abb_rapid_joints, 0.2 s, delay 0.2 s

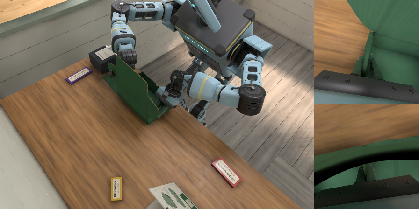R joints 135 27 -101 93 93 -80 65, 569 -111 16, 9 0 -100, 1 -100 0, 2. L joints 142 34 -110 119 58 -72 95, 561 118 37, 60 -2 -80, 0 -100 3, 22. Torso joints 257. Base. Camera 1018 525 939, -44 -40 -81, -73 67 7
T_ROB_R: MoveAbsJ [135.3,26.5,-101.4,92.8,93.2,-80.2,65.2], vmax, fine, tool0;
T_ROB_R: g_MoveTo 2.5;
T_ROB_L: MoveAbsJ [141.5,33.8,-109.6,119.5,58.1,-72.0,94.8], vmax, fine, tool0;
T_ROB_L: g_MoveTo 21.9;
Set_torso [256.8];
Set_base [0.0,0.0,0.0];

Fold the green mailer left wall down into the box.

T_ROB_R: MoveAbsJ [133.9,26.1,-102.1,92.2,92.6,-79.1,64.4], vmax, fine, tool0;
T_ROB_R: g_MoveTo 0.0;
T_ROB_L: MoveAbsJ [139.5,33.1,-111.7,117.6,57.6,-71.6,93.9], vmax, fine, tool0;
T_ROB_L: g_MoveTo 12.9;
Set_torso [255.4];
